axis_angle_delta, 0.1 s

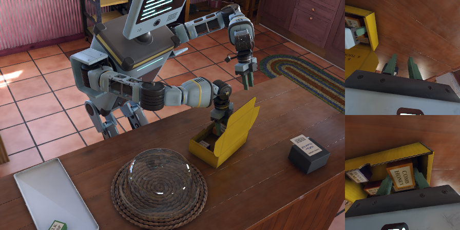R 576 59 52, 20 2 -98, -1 100 1, 54. L 559 256 193, 34 0 -94, 2 100 1, 30. Base. Camera 1181 -1027 1104, -50 60 -63, 74 67 5

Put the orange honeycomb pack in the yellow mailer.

right position: 0.0 0.0 -2.0; rotation: 0.84 -0.53 -0.11 0.1; gripper: 5.3
left position: 0.0 0.0 0.0
base: 0.0 0.0 0.0
